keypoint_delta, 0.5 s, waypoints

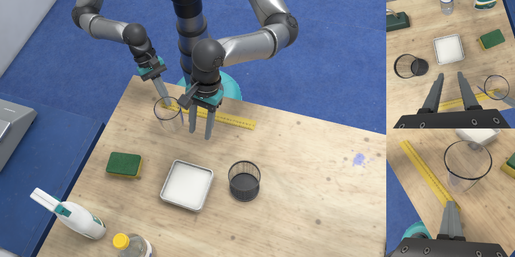R -206 920 602, 27 84 -48, -88 1 -47, 0. L -87 789 415, -19 94 -30, -88 -2 48, 34. Camera 938, -12 87 47, 99 13 0

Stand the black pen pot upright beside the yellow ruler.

R500503500503502503495502499 L545518438524500467536497500
